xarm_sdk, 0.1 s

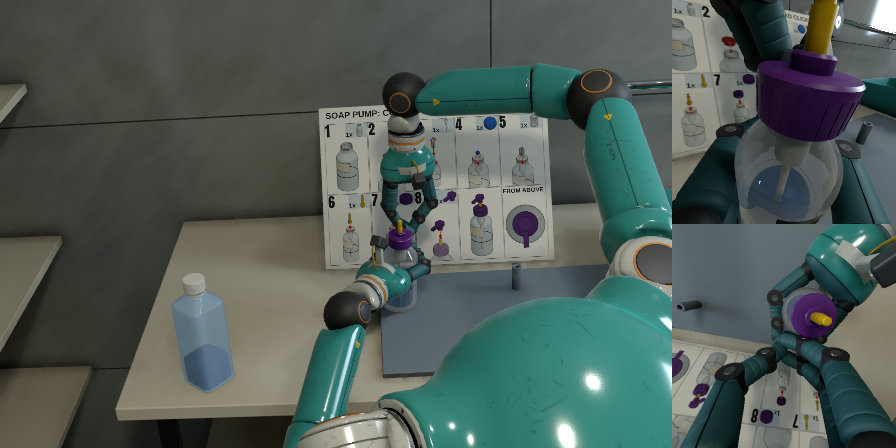R 588 -245 950, 1 0 -100, 38 93 1, 0, tips 0 -5 145, 12 3 146, -12 4 146. L 592 -248 893, 43 -90 -8, -90 -44 0, 0, tips 0 8 142, 12 1 140, -12 -3 141. Base. Camera -578 674 1768, 73 -48 -48, -58 -81 -7
right.set_servo_cartesian([588.5, -244.6, 949.9, 179.6, 0.3, 157.8])
right.set_gripper_position(0)
right.move_thumb(0.0, -5.0, 144.7)
right.move_index(11.5, 2.9, 145.7)
right.move_middle(-11.5, 3.6, 146.4)
left.set_servo_cartesian([592.1, -248.0, 892.8, 179.6, -85.5, -63.8])
left.set_gripper_position(0)
left.move_thumb(0.0, 7.7, 142.1)
left.move_index(11.5, 1.3, 139.9)
left.move_middle(-11.5, -3.4, 141.4)
base.move(0.0, 0.0, 0.0)

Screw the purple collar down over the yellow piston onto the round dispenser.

right.set_servo_cartesian([588.2, -243.3, 949.3, 179.7, 0.3, 149.8])
right.move_thumb(0.0, -2.8, 143.7)
right.move_index(11.5, 4.6, 145.6)
right.move_middle(-11.5, 2.3, 145.7)
left.set_servo_cartesian([592.5, -249.4, 893.2, 182.4, -84.7, -66.5])
left.move_thumb(0.0, -4.1, 136.2)
left.move_index(11.5, 9.4, 135.9)
left.move_middle(-11.5, 1.9, 139.4)
base.move(0.0, 0.2, 0.0)
